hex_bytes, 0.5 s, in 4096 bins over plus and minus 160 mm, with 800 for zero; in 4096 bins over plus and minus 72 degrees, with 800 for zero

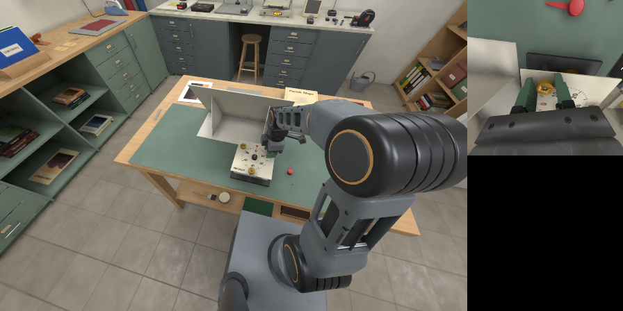R 155 534 386, 0 100 0, 4 0 -100, 33. Camera 630, 0 83 56, 100 0 0

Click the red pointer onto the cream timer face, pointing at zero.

80A8007688008007C89CC
